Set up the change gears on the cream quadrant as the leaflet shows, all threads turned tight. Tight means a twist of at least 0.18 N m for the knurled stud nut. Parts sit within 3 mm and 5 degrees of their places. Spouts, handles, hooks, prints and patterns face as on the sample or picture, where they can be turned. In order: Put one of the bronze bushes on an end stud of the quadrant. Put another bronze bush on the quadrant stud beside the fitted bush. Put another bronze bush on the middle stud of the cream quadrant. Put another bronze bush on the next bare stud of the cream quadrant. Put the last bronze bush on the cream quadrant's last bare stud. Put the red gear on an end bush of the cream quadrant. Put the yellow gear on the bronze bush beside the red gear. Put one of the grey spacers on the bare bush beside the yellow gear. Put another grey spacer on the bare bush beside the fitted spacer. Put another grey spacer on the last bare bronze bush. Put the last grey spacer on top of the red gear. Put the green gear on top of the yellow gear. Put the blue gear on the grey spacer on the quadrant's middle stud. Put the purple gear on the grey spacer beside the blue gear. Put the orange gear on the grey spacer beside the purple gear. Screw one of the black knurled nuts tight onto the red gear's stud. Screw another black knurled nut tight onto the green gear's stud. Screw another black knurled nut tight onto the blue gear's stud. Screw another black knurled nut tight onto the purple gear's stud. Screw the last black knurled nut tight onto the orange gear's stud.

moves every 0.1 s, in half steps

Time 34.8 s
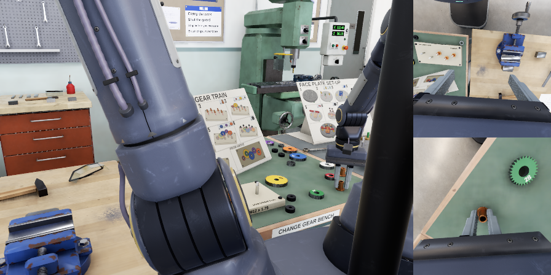C517 R609607483500600500405500530019e611487434 L461508407500600499410500456110e470463331

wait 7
R499498498
hold
hold
hold
R499478498
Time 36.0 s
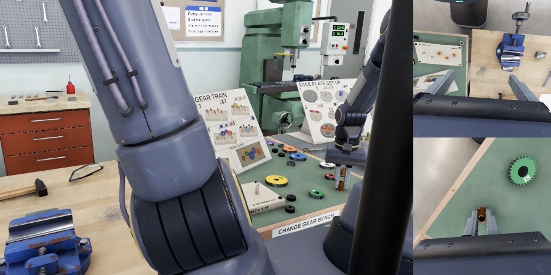C517 R609607483500600500405500530015e611487434 L461508407500600499410500456110e470463331

R495456496
R476440491500498500500
R453440484
R427452479500498500500
R407468475500498500500
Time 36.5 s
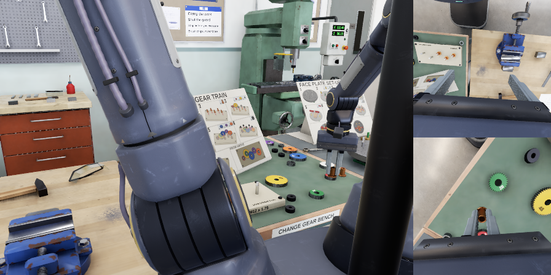C517 R597594480500600500404500529015e607479427 L461508407500600499410500456110e470463331

R397480474500498500500
R397486474500498500500
R396488472
R400490473500498500500
R396488472e462496503
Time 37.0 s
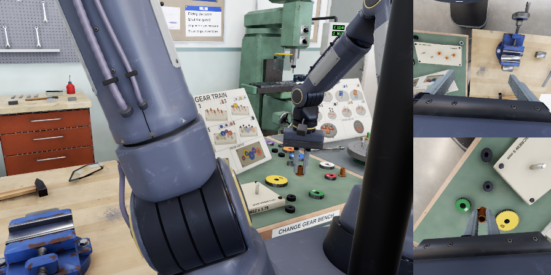C517 R570591473501600500404501527015e596475425 L461508407500600499410500456110e470463331

R399488475499498502500
R395488474499496502500
R397488474
R398488473
R400490473502498501500
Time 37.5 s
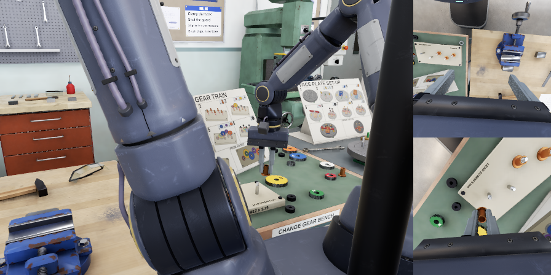C517 R542588467500600500403500526015e584475426 L461508407500600499410500456110e470462330

R405494475
R415500478500498500500
R438510484499498502500
R465516490
R487512494500498500500
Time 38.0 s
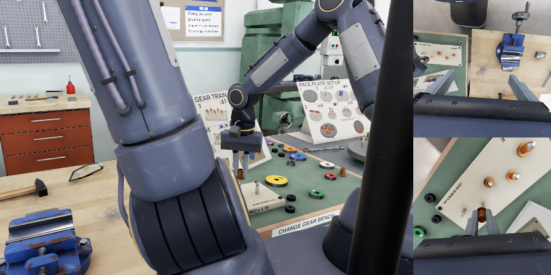C517 R525590463500600500403500524015e572478427 L461508407500600500410500456110e470462330

R497504497
hold
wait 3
R502498499
R504498499
hold
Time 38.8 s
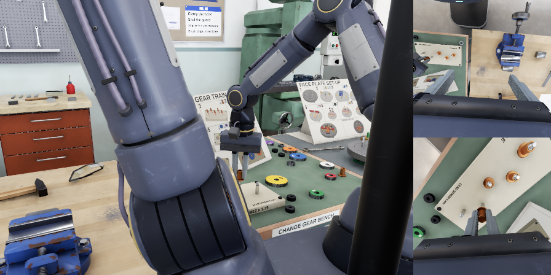C517 R526590463500600500403500523015e571478427 L461508407500600500410500456110e470462330

hold
hold
R498504499
R498508499
R499512498
R501514498
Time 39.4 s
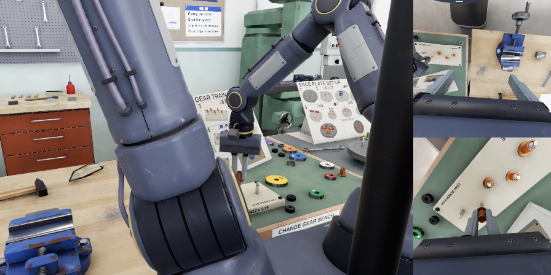C517 R525592463500600500403500523015e570479428 L461508407500600500410500456110e470462330

R501516498
R502518499
R502520499
R502522499
R501524498
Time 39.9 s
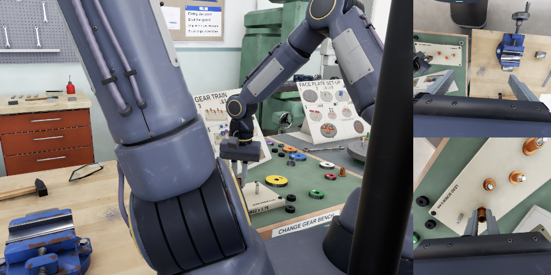C517 R525597463500600500403500523015e568481430 L461508407500600500410500456110e470462330

R501520498
R502518499
R502514499
R500508500
hold
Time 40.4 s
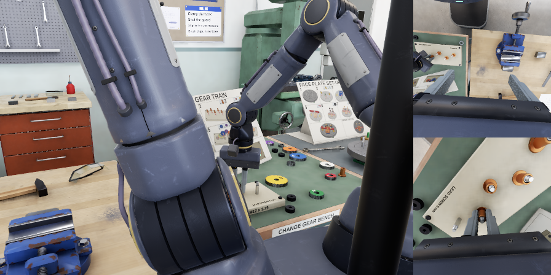C517 R525602463500600500403500523015e566484432 L461508407500600500410500456110e470462330

hold
hold
R502500499500500500510
hold
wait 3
R501500498
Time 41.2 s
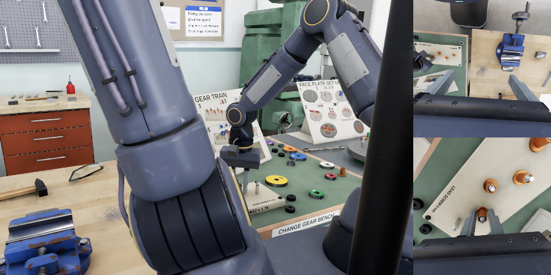C517 R525602463500600500403500523025e566484432 L461508407500600499410500456110e470462330

R501488498
R501468498
R506446502500500500506
R517432507
R539438517
